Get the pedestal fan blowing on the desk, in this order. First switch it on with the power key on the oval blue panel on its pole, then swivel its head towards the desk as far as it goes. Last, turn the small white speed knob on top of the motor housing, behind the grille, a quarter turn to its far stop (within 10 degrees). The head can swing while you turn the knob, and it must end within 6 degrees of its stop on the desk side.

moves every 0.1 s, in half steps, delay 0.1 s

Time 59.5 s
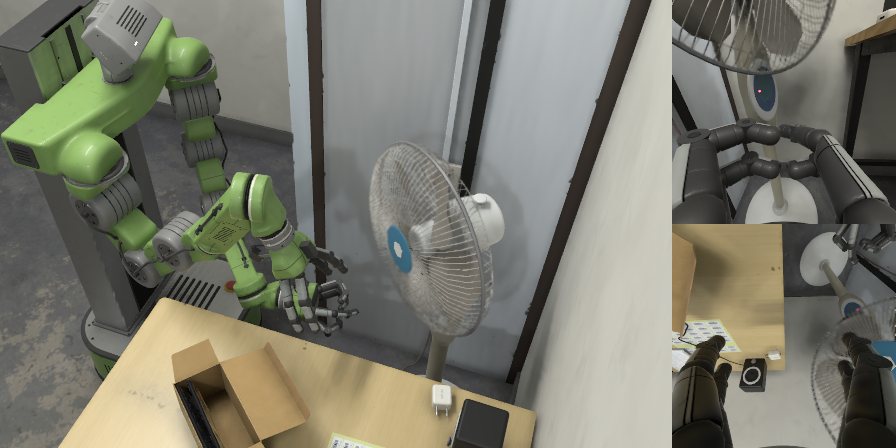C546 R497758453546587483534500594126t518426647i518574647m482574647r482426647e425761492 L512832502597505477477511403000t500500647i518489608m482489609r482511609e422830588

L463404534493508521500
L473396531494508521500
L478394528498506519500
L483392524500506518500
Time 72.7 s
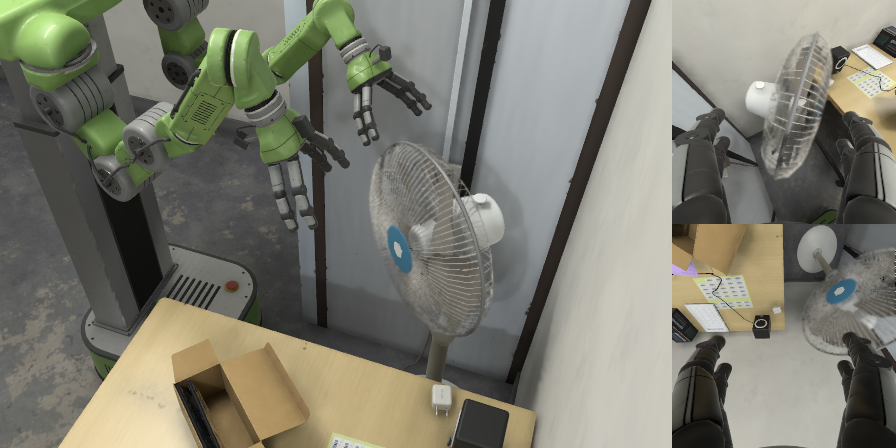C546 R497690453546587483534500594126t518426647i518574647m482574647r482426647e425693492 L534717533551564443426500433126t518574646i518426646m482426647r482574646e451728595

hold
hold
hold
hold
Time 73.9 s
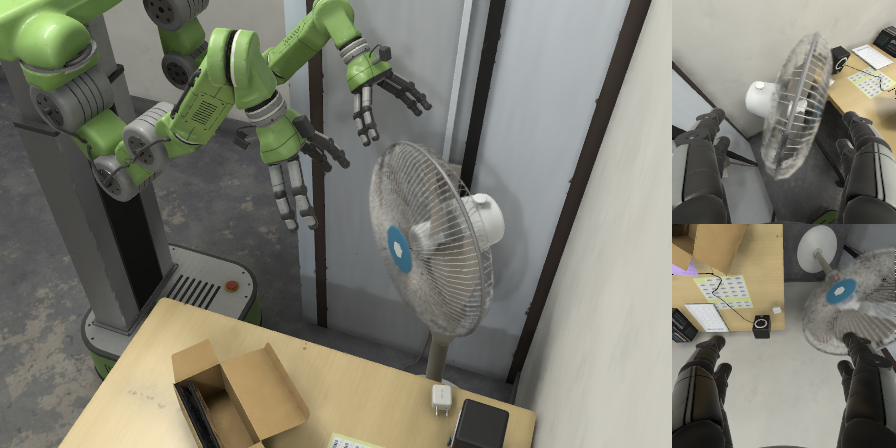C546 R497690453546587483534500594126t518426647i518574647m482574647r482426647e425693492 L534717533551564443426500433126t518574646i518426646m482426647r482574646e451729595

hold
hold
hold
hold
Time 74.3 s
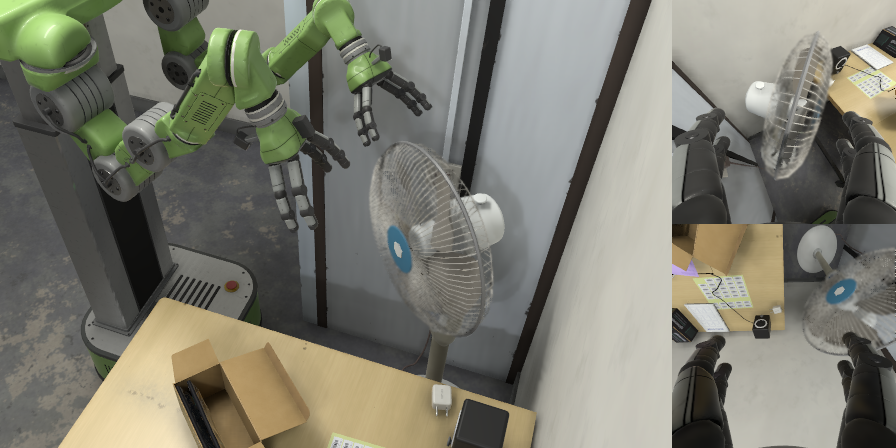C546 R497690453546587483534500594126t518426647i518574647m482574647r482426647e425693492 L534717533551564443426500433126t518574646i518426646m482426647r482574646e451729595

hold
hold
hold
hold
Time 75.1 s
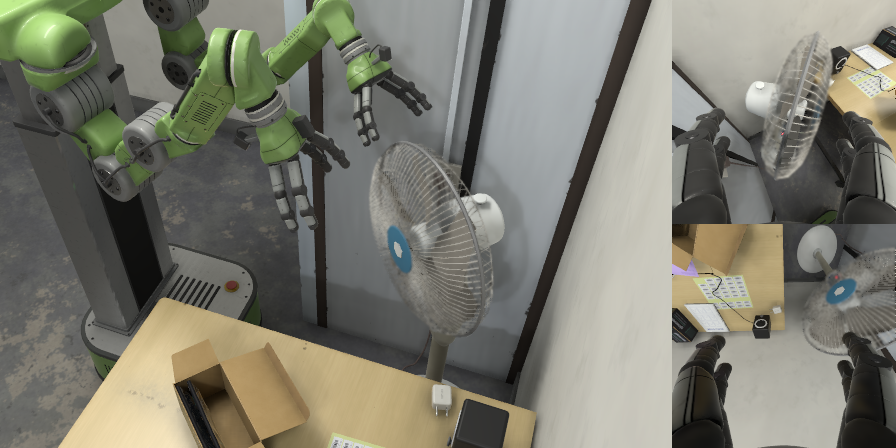C546 R497690453546587483534500594126t518426647i518574647m482574647r482426647e425693492 L534717533551564443426500433126t518574646i518426646m482426647r482574646e451729595

hold
hold
hold
hold
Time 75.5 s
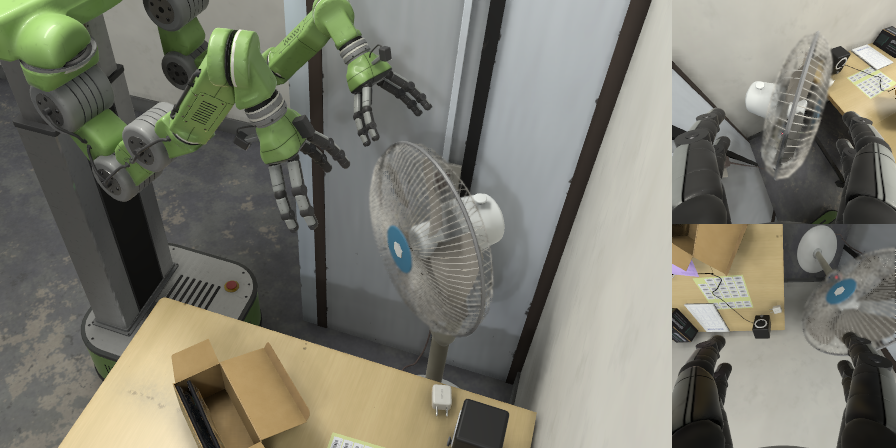C546 R497690453546587483534500594126t518426647i518574647m482574647r482426647e425693492 L534717533551564443426500433126t518574646i518426646m482426647r482574646e451729595

hold
hold
L504510489t500494500i500505500m500505500r500495500
L511522477
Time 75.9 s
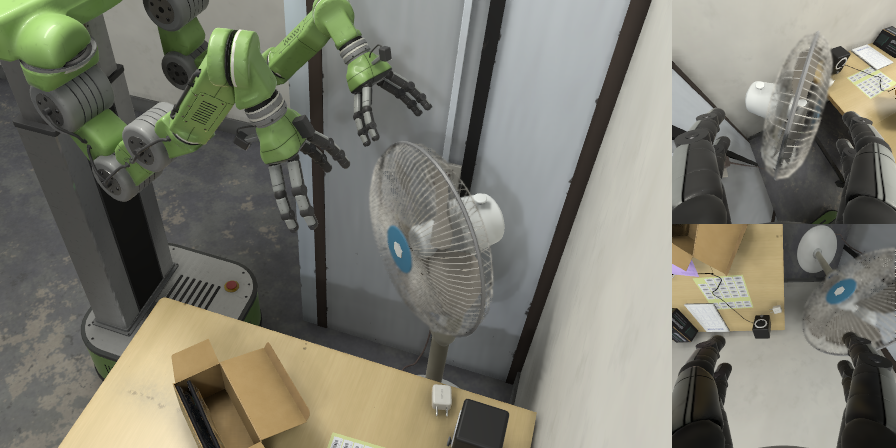C546 R497690453546587483534500594126t518426647i518574647m482574647r482426647e425693492 L534717533551564443426500433126t518574646i518426646m482426647r482574646e451729595

L516534463t500495500i500505500m500505500r500495500
L519538457t500497500i500505500m500504500r500495500
L520540455t500497500i500505500m500504500r500495500
L518534460i500505500m500504500r500495500
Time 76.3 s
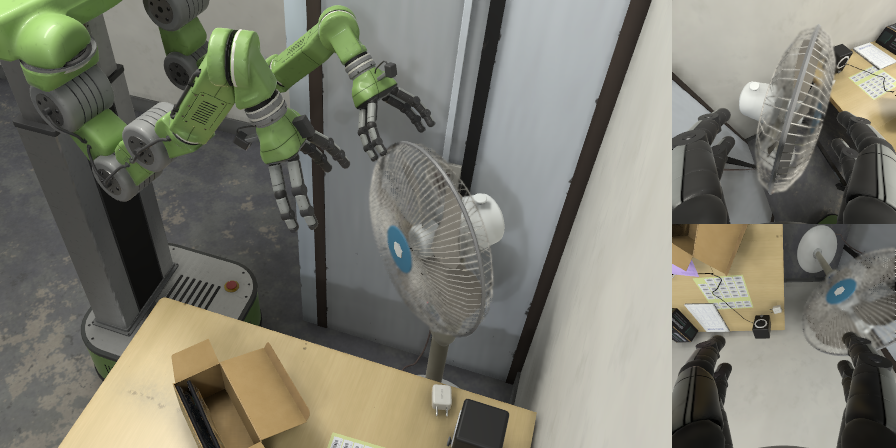C546 R497690453546587483534500594126t518426647i518574647m482574647r482426647e425693492 L537723526551564443426500433118t518567647i518433647m482433647r482567647e452730592

L514530469t500497500i500504500m500504500r500496500
L511522477t500497500i500504500m500504500r500496500
L505512487t500497500i500504500m500504500r500496500
Lt500497500i500504500m500504500r500496500
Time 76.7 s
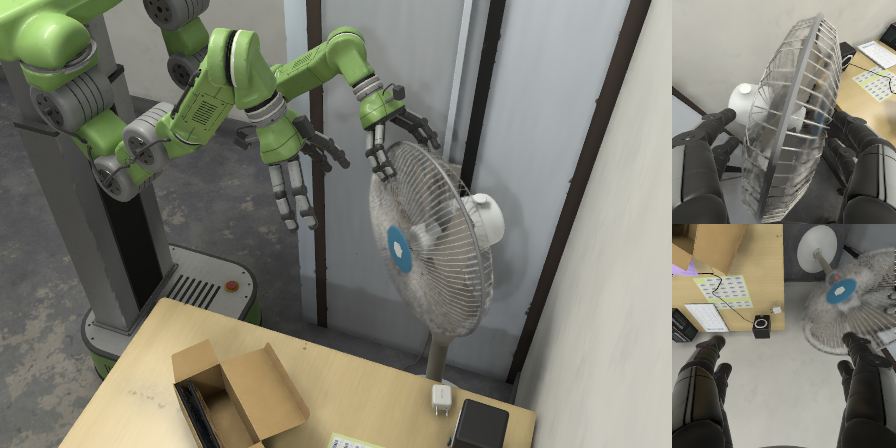C546 R497690453546587483534500594126t518426647i518574647m482574647r482426647e425693492 L541730519551564443426500433108t518563647i518439647m482438647r482561647e453732589

Lt500497500i500504500m500504500r500501500
Lt500497500i500505500m500499500r500501500
Lt500497500i500505500
Lt500497500i500505500
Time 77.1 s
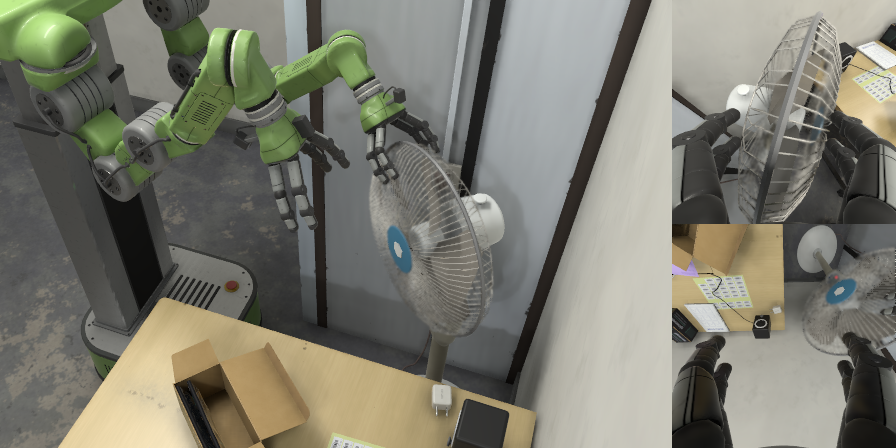C546 R497690453546587483534500594126t518426647i518574647m482574647r482426647e425693492 L541730518551564443426500433099t518559647i518444647m482440647r482560647e453732588

Lt500497500i500505500
L498498501500498500500t500497500i500505500
L494498492500490500500t500497500i500505500
L493498481500480500500t500502500i500505500
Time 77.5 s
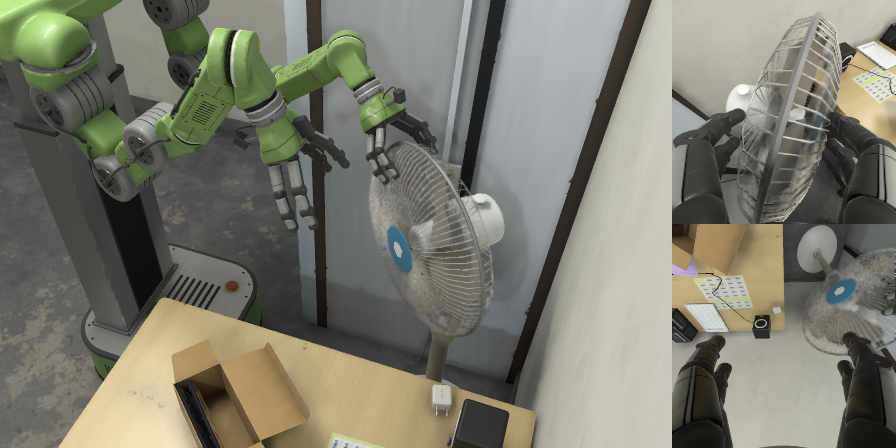C546 R497690453546587483534500594126t518426647i518574647m482574647r482426647e425693492 L541730518552564443426500433091t518556647i518449647m482438647r482560647e453732588

L490500469500470500500i500505500
L488500461500466500500t500497501i500506500m500508502r500493501
L489500454500464500500t500493501i500511500m500514503r500489502
L492500453500462500500
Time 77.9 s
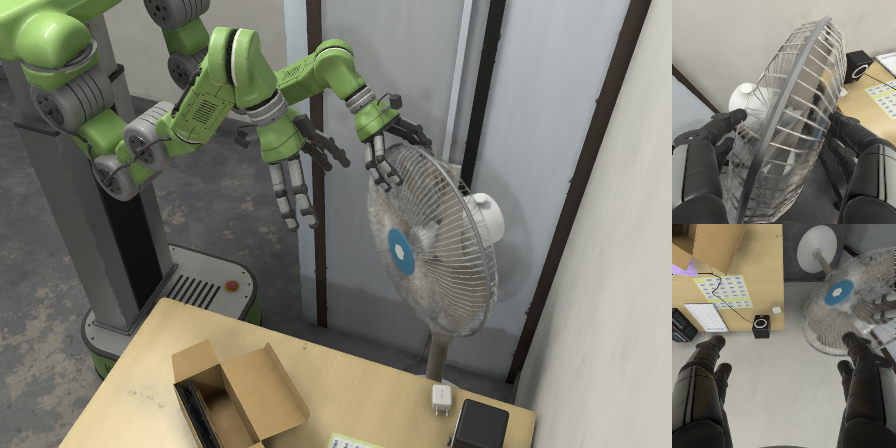C546 R497690453546587483534501594126t518426647i518574647m482574647r482426647e425693492 L540730513561564454440500420090t518557647i518451646m482433646r482561646e451731583

L495502453500462500500
L500502453500462500500t500496500m500513502r500491501
L502504454500462500500i500510500m500513502
L506504457500464500500
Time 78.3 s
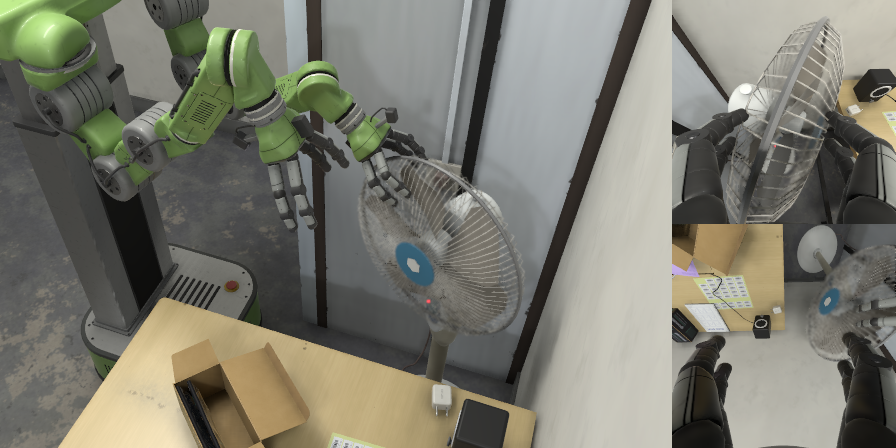C546 R497690453546587483534500594126t518426647i518574647m482574647r482426647e425693492 L539730504571564472463500407085t518554647i518452647m482435646r482558647e450727572

L506504466500472500500
L504504476500480500500
L501504488m500511502
hold
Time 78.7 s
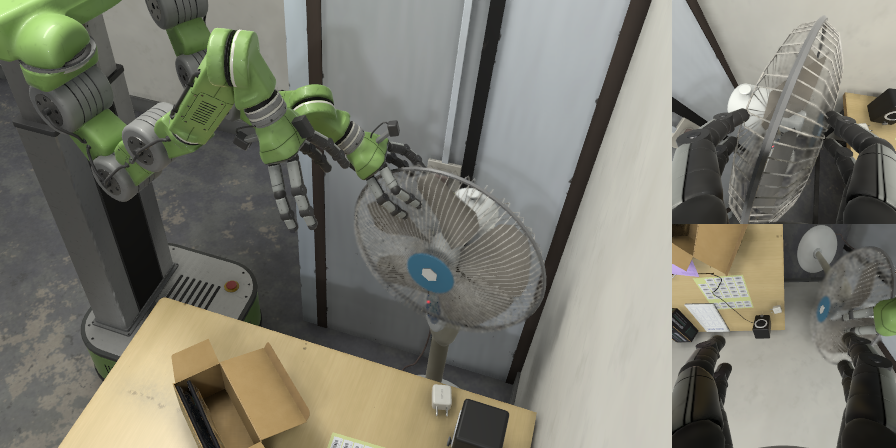C546 R497690453546587483534500594126t518426647i518574647m482574647r482426647e425693492 L540730498576564488484500401084t518553647i518453647m482437646r482558647e451720562

Lr500493501
L500504500500500500500
hold
hold
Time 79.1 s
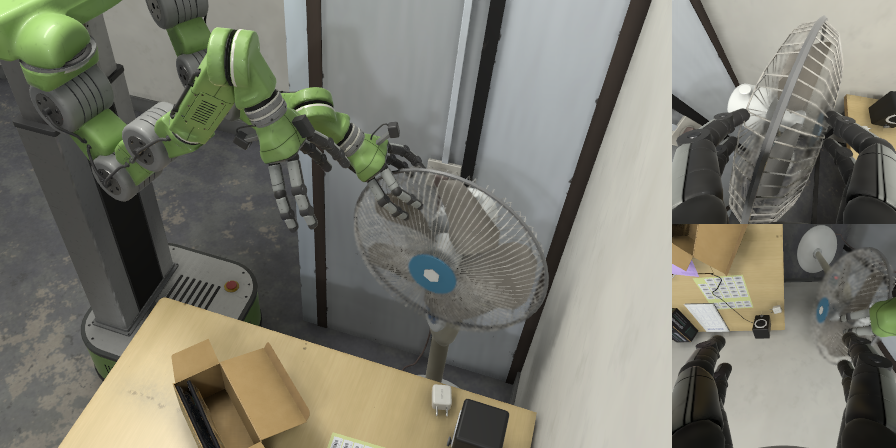C546 R497690453546587483534500594126t518426647i518574647m482574647r482426647e425693492 L540730497576564488485500401083t518553647i518454647m482437646r482557647e451720562

hold
hold
hold
hold
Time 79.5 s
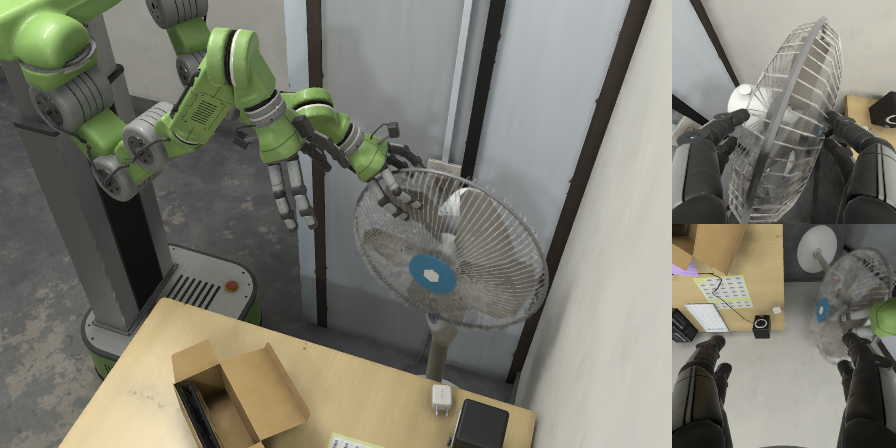C546 R497690453546587483534500594126t518426647i518574647m482574647r482426647e425693492 L540730497576564488485500401083t518553647i518454647m482437646r482557647e451720562

hold
hold
hold
hold
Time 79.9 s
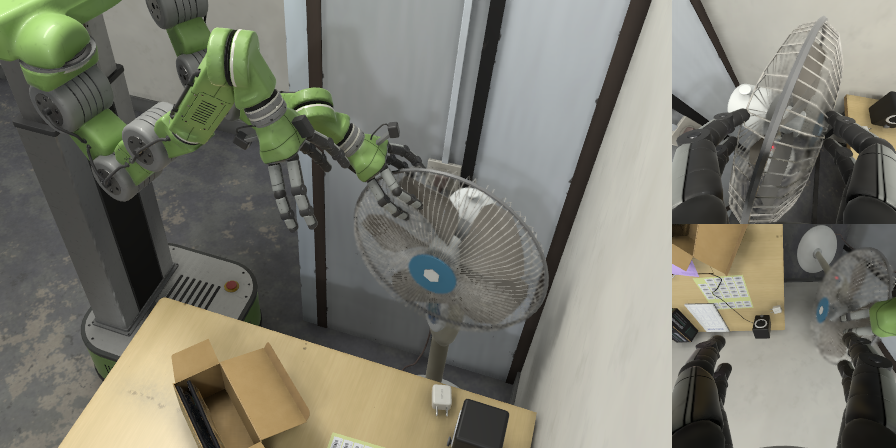C546 R497690453546587483534500594126t518426647i518574647m482574647r482426647e425693492 L540730497576564488485500401083t518553647i518454647m482437646r482557647e451720562

hold
hold
hold
hold
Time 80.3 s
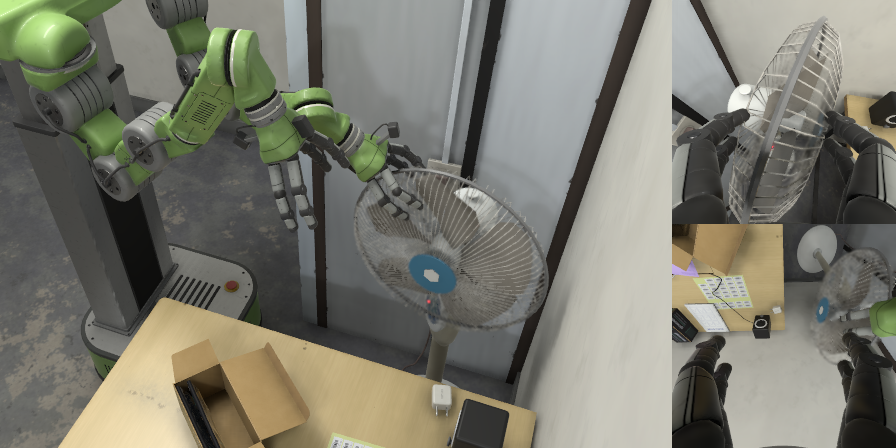C546 R497690453546587483534500594126t518426647i518574647m482574647r482426647e425693492 L540730497576564488485500401083t518553647i518454647m482437646r482557647e451720562

hold
Lt500498500i500506500m500507501r500495501
Lt500499500i500501500m500502500r500499500
Lt500501500i500499500m500499500r500501500
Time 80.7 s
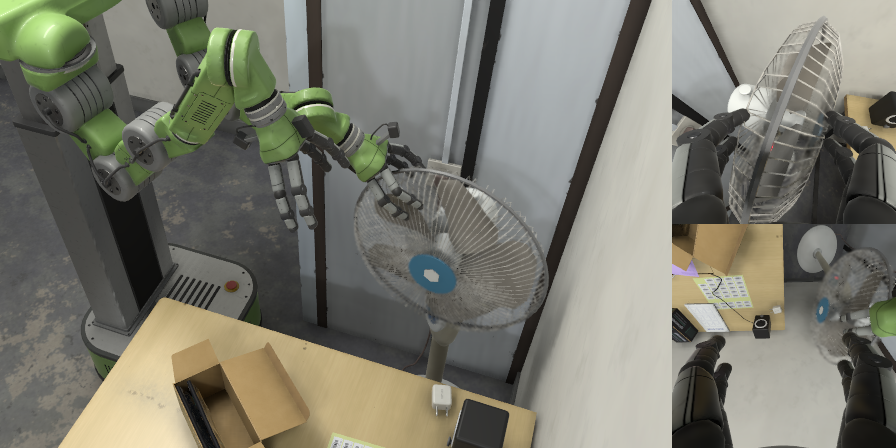C546 R497690453546587483534500594126t518426647i518574647m482574647r482426647e425693492 L540730497576564488485500401083t518553647i518454647m482437646r482557647e451720562

Lt500502500i500499500m500499500r500502500
L498502501t500503500i500499500m500499500r500503500
Lt500503500i500499500m500499500
Li500499500m500499501
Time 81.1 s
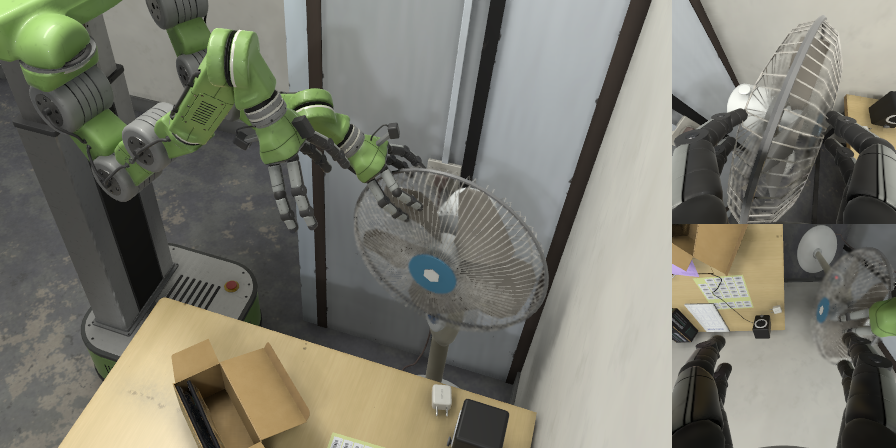C546 R497690453546587483534500594126t518426647i518574647m482574647r482426647e425693492 L540730497576564489485500401088t518555647i518451647m482434646r482559647e450720561

R497498504 Lr500499500
L499498503r500498500
L495488504499500503500
L492474506499498507500r500498500
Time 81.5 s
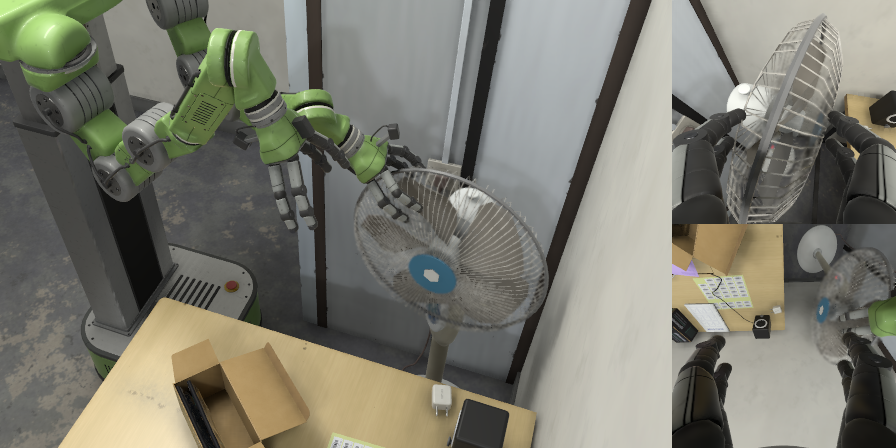C546 R497690453546587483534500594126t518426647i518574647m482574647r482426647e425693492 L540730497576564489485500401091t518557647i518449646m482432646r482559647e450720561

L487448509499496512500t500501500i500499500m500501500r500499500
L481430511501496515500i500493500m500503500
L479426512502496517500t500502500i500492500m500504500r500501500
L479434512501496515500i500493500m500504500
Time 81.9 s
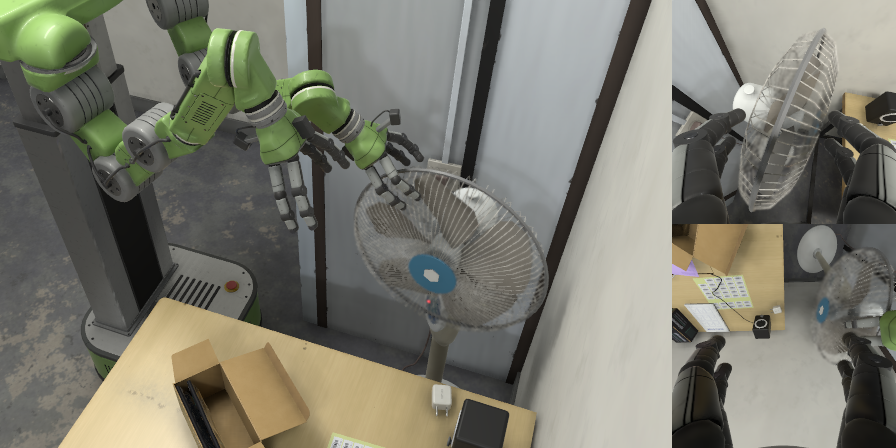C546 R497690453546587483534500594126t518426647i518574647m482574647r482426647e425693492 L538721498571570490487499401093t518557647i518448647m482434647r482558647e452712560

L483442511500496513500m500504500
L487456509501496511500m500504500
L492474506501498506500
hold
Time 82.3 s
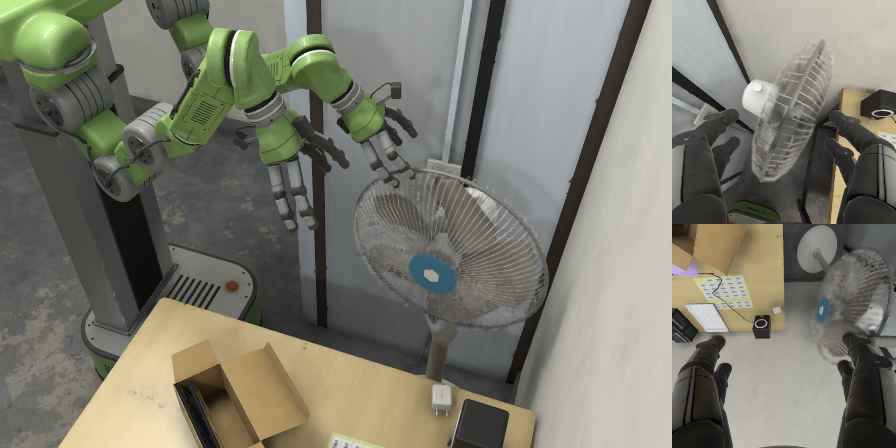C546 R497690453546587483534500594126t518426647i518574647m482574647r482426647e425693492 L535710500564576493490499401101t518559647i518441647m482439647r482559647e453699559

hold
hold
hold
hold
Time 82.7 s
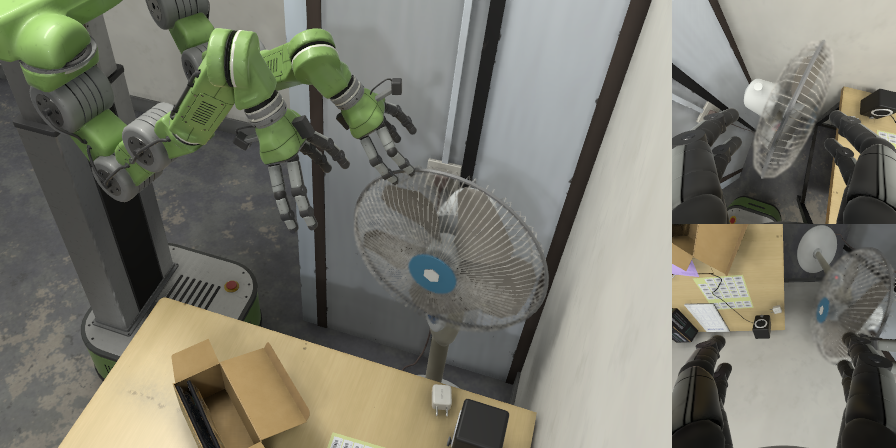C546 R497690453546587483534500594126t518426647i518574647m482574647r482426647e425693492 L534709500564577493490499400101t518559647i518441647m482440647r482559647e454698558

hold
hold
hold
hold
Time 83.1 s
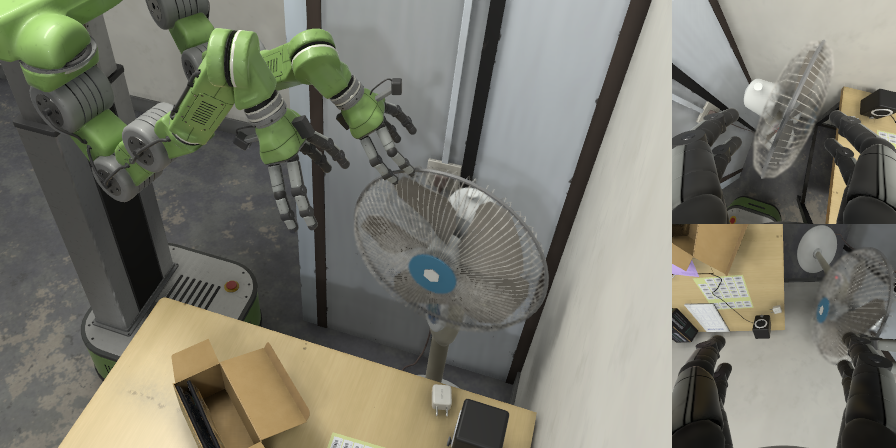C546 R497690453546587483534500594126t518426647i518574647m482574647r482426647e425693492 L534709500564577493490499400101t518559647i518441647m482440647r482559647e454698558

hold
hold
hold
hold
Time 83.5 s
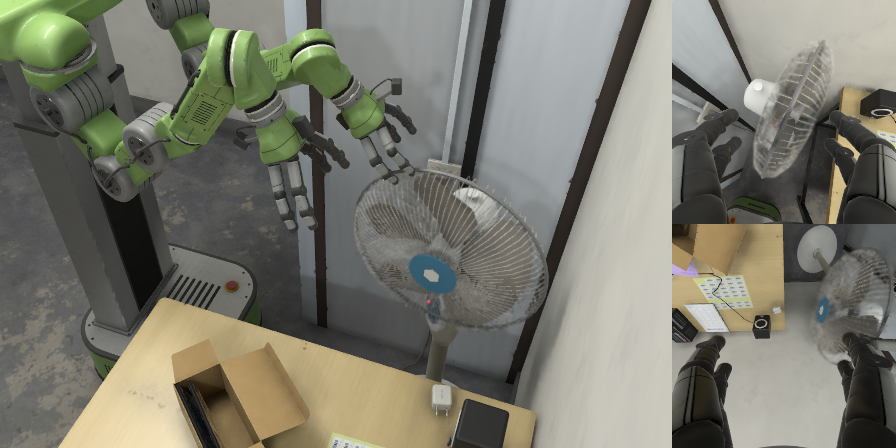C546 R497690453546587483534500594126t518426647i518574647m482574647r482426647e425693492 L534709500564577493490499400101t518559647i518441647m482440647r482559647e454698558

hold
hold
hold
hold
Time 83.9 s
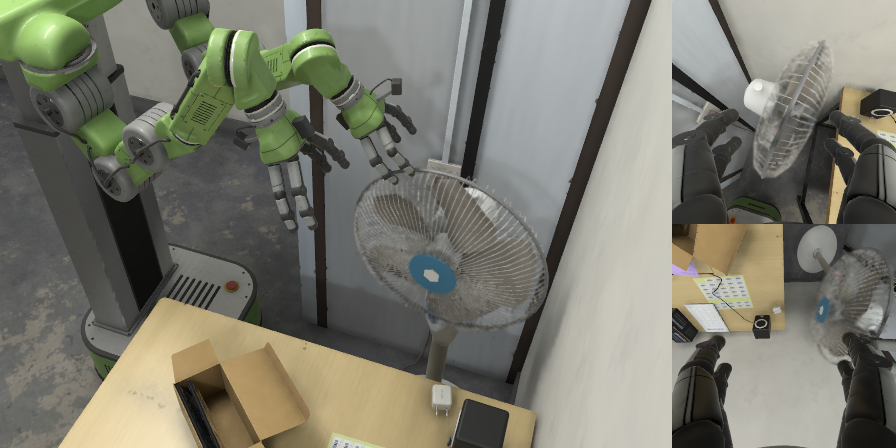C546 R497690453546587483534500594126t518426647i518574647m482574647r482426647e425693492 L534709500564577493490499400101t518559647i518441647m482440647r482559647e454698558

hold
hold
hold
hold
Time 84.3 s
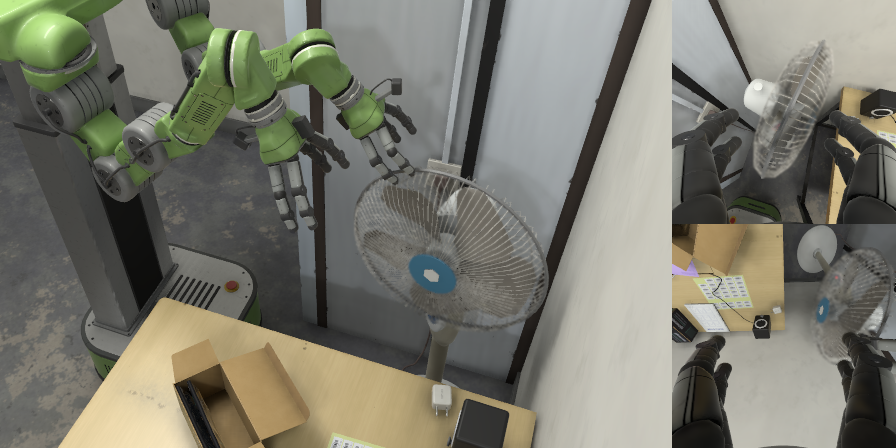C546 R497690453546587483534500594126t518426647i518574647m482574647r482426647e425693492 L534709500564577493490499400101t518559647i518441647m482440647r482559647e454698558

hold
hold
hold
hold
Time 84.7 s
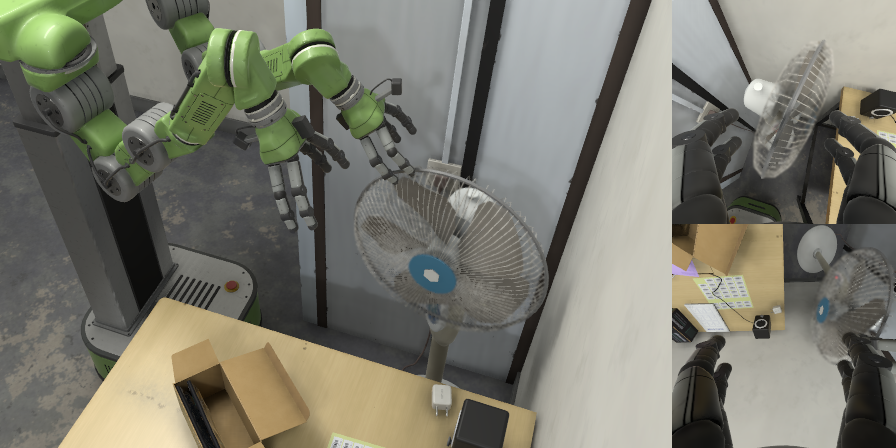C546 R497690453546587483534500594126t518426647i518574647m482574647r482426647e425693492 L534709500564577493490499400101t518559647i518441647m482440647r482559647e454698558

hold
hold
hold
hold
